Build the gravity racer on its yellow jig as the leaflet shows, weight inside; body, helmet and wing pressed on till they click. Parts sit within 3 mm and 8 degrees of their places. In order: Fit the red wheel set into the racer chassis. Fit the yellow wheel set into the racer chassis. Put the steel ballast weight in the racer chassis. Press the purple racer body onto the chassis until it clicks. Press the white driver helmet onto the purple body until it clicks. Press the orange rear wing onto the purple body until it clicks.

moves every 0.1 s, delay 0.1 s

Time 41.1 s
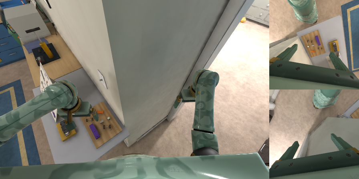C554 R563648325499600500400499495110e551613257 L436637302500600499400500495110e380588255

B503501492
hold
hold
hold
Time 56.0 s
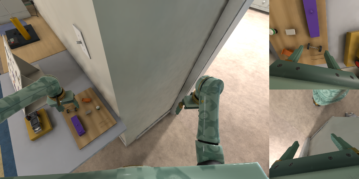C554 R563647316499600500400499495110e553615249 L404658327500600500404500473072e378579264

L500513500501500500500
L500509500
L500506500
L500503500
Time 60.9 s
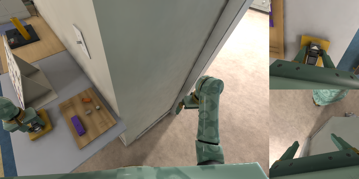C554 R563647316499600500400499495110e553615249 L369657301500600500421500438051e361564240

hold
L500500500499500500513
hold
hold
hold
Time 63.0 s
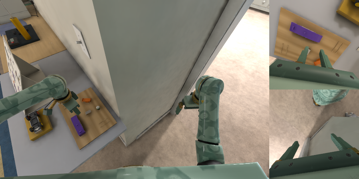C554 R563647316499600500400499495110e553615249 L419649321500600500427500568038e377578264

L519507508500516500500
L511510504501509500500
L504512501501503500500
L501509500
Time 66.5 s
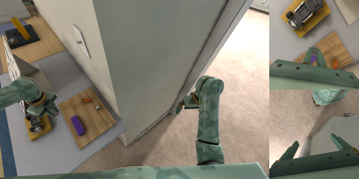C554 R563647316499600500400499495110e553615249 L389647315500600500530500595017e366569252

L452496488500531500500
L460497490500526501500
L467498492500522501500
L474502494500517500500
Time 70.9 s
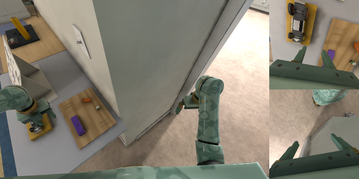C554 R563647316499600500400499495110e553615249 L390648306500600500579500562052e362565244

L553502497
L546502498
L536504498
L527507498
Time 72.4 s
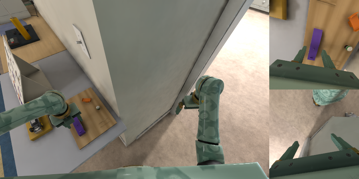C554 R563647316499600500400499495110e553615249 L418654305500600500579500562052e372578253

L500510500
L500513499
L500514499
L500513500
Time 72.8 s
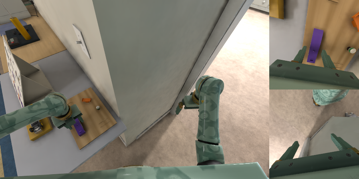C554 R563647316499600500400499495110e553615249 L418659305500600500579500562052e373580253

L500509500
L500506499
L500503499500500500468
L500501500
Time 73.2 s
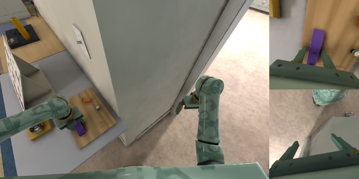C554 R563647316499600500400499495110e553615249 L418663305500600500579500562052e374582253

hold
hold
L500498500
L500491500
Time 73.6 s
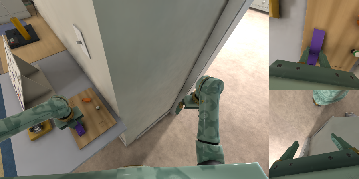C554 R563647316499600500400499495110e553615249 L418663305500600500579500562031e374582253

L500482500500499500500
L499472499500497500500
L496467499500493500500
L488476500499481500500
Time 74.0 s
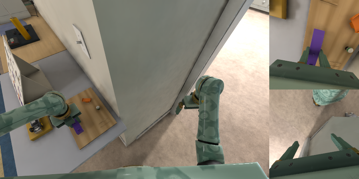C554 R563647316499600500400499495110e553615249 L418654305500600501576499565031e372579253

L481488501499469500500
L476494502500461500500
L474496502500457500500
L473497501500457500500
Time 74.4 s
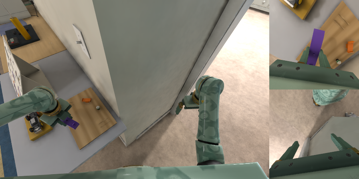C554 R563647316499600500400499495110e553615249 L409649306500600500537500593031e368573251

L473497501500457500500
L473497501500457500500
L474497501500457500500
L474496501500457500500
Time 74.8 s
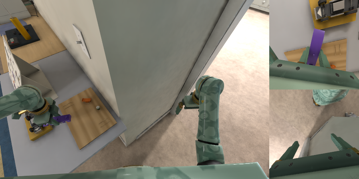C554 R563647316499600500400499495110e553615249 L397648306500600500472500596031e364569247

L474496501500457500500
L473497501500457500500
L474497501500457500500
L473497501500457500500
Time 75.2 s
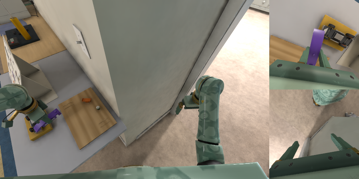C554 R563647316499600500400499495110e553615249 L385646307500600500419500558031e362565244

L473497501500456500500
L474496501500456500500
L474496501500457500500
L475497501500460500500
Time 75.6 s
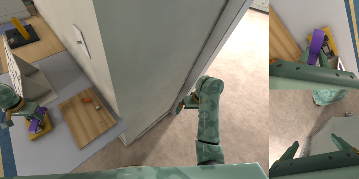C554 R564647316499600500400499495110e553615249 L374645308500600500400500495031e360562243

L478497501500463500500
L481499501500470501500
L486502501500477501500
L492507500500486500500
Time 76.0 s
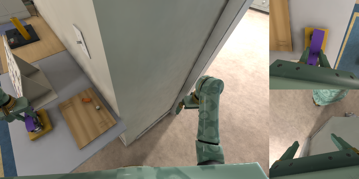C554 R564647316499600500400499495110e553615249 L365645308500600500416500446031e360561242

L496510500500494500500
L499509500
L501506500
hold
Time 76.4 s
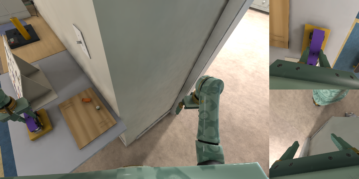C554 R563647316499600500400499495110e553615249 L363649308500600499421500439031e361563243

L500500499500499500500
hold
hold
hold
L500501500
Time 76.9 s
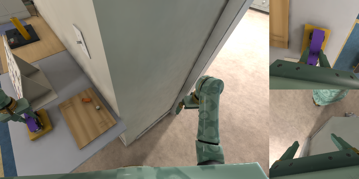C554 R564647316499600500400499495110e553615249 L363649308500600499422500438031e361563243

L500503500
L500505500
L501507500
L502507500
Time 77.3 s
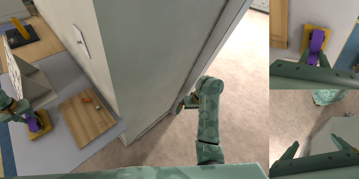C554 R563647316499600500400499495110e553615249 L363651308500600499422500438031e361564244

L501506500
L500503499
L499501498
L498501497
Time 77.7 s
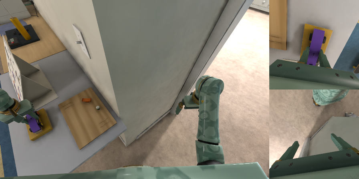C554 R563647317499600500400499495110e553615249 L363653308500600500422500438031e362565244

L498502496
L500502499
L501502500
L503502501
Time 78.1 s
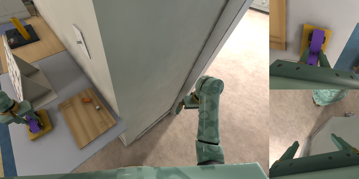C554 R563647316499600500400499495110e553615249 L363653308500600500422500438031e362565243

L503501502
L502502501
L499501500
hold
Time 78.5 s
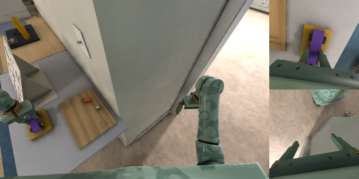C554 R563647316499600500400499495110e553615249 L363654308500600500422500438031e362566244

hold
hold
L500503499
L500505499
L500507499
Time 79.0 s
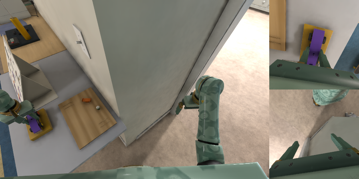C554 R563647317499600500400499495110e553615249 L363654308500600500422500438031e362566244

L500509499
L500510499
L500509499
L499505499
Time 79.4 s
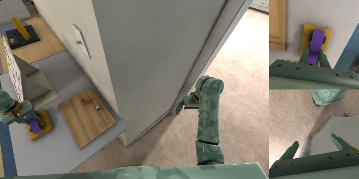C554 R563647317499600500400499495110e553615249 L363654309500600500422500438031e362566245

L499501499
L499500499
hold
hold
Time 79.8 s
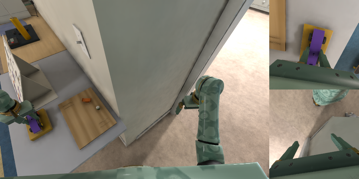C554 R563647316499600500400499495110e553615249 L363654308500600500422500438031e362566244

hold
L500500500500500500513
hold
hold
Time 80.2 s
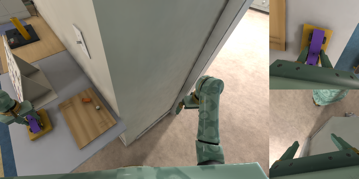C554 R564647316499600500400499495110e553615249 L363654308500600500422500438044e362566244

hold
L501495500
L500487500500499500500
L503479500500501500500
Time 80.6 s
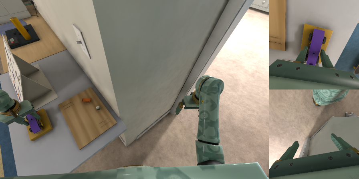C554 R564647316499600500400499495110e553615249 L363653308500600500422500438044e362566244

L508474501500504500500
L520479505500511500500
L535492510500520500500
L548501515500527500496
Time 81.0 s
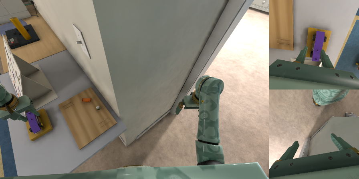C554 R563647317499600500400499495110e553615249 L369644310500600500415500448044e360561243

L555504517500532500500e513518524
L559504518500534500500
L560504517500534500500
L559504517500534500500
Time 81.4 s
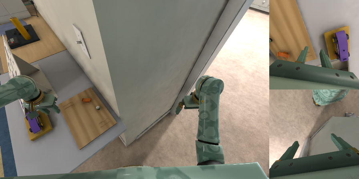C554 R563647316499600500400499495110e553615249 L394646317500600500400500494040e366569252

L559504517500535500500
L559503517500534500500
L557503517500532500500
L552503516500530500500
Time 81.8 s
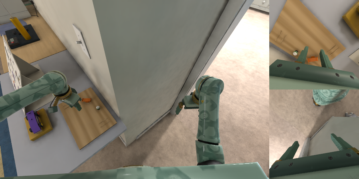C554 R563647316499600500400499495110e553615249 L420647325500600500411500545040e377578265

L545503513500526500500
L535504510500520500500
L526507507501515500500
L517510504501510500500
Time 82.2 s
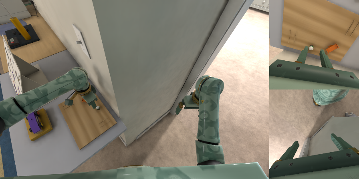C554 R563647316499600500400499495110e553615249 L438649330500600499432500574040e390583275

L508512502500505500500
L503511501
L501508500
hold
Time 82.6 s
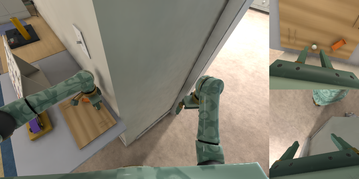C554 R563647316499600500400499495110e553615249 L441654331500600499438500578040e396585277

hold
L500500500
hold
hold
hold
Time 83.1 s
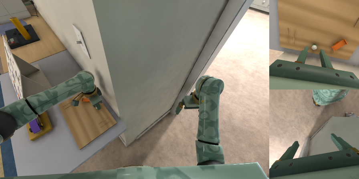C554 R563647316499600500400499495110e553615249 L441655331500600500438500578040e396586277

L499504499
L499509499
L500512500500499499500
L500513500
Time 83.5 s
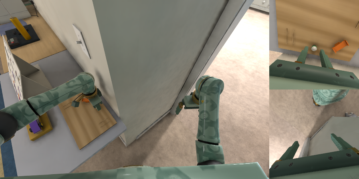C554 R563647316499600500400499495110e553615249 L441658331500600500437500578040e396586277

L500511500
L501508499
L500505499
L500503500500500500469
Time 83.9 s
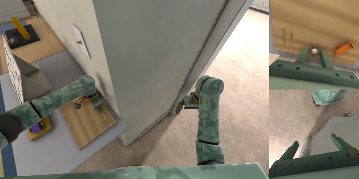C554 R563647316499600500400499495110e553615249 L441662331501600499437501578040e398588276

hold
L500500500
hold
hold
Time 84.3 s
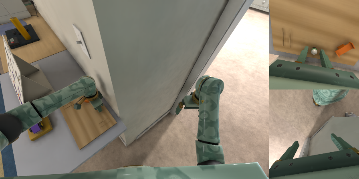C554 R563647316499600500400499495110e553615249 L441663331501600499437501578040e398589276

hold
hold
hold
L500498499
L500491499
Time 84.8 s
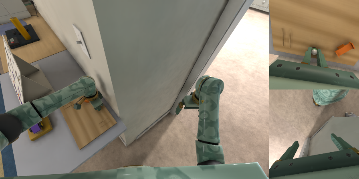C554 R563647316499600500400499495110e553615249 L441663331501600499437501578019e398589276

L499483500
L497472499500499500500
L493466497500497500500
L478474493500493500500
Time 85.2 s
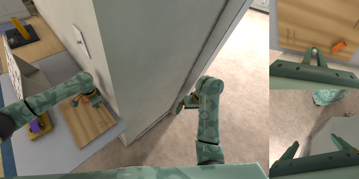C554 R563647316499600500400499495110e553615249 L440654331501600500436500577019e395586276

L461486488499489500500
L449492484499486500500
L443493483500484500500
L442493482499484500500
